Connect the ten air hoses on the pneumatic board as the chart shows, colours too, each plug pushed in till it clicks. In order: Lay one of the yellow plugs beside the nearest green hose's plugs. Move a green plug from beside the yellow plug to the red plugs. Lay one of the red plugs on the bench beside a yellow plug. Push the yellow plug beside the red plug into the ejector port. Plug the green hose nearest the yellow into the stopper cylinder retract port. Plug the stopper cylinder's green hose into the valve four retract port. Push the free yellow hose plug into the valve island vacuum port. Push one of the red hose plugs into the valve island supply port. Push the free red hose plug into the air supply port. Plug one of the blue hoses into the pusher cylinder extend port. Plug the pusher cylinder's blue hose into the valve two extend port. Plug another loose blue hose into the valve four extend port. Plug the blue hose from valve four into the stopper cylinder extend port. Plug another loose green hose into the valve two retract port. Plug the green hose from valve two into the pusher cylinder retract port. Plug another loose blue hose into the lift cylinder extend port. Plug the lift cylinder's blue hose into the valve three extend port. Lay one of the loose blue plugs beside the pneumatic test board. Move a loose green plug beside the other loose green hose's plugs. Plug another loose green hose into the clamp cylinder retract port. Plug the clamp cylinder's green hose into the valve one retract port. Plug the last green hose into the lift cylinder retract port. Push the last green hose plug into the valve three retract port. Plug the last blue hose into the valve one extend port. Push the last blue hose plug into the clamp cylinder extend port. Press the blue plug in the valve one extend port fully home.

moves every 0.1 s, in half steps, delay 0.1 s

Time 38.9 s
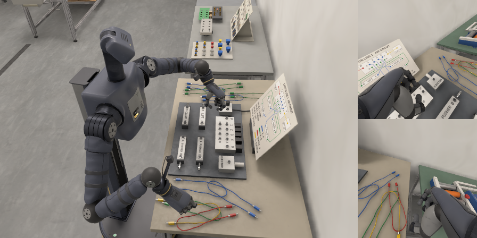C541 R488763422505597524586508449013t517527606i518567608m507543574r490540566l478539559e401761417 L528742545485594470410500545011t517472606i518434608m506456574r490460566l479461560e485731638

R475582507497560515500
R474570515498560511500
R470560523502560509500
R467548535504560505500
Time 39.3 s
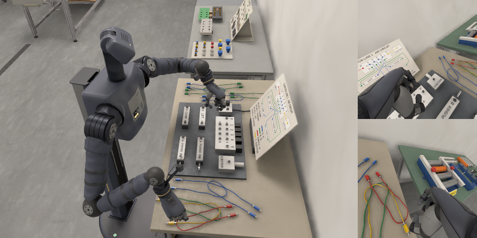C541 R483780424506598521554515417013t517527606i518567608m507543574r490540566l478539559e396768427 L528742545485594470410500545011t517472606i518434608m506456574r490460566l479461560e485731638

R464540545504560499500
R461530557504558495500
R456522568502558489500
R455516577499558486500
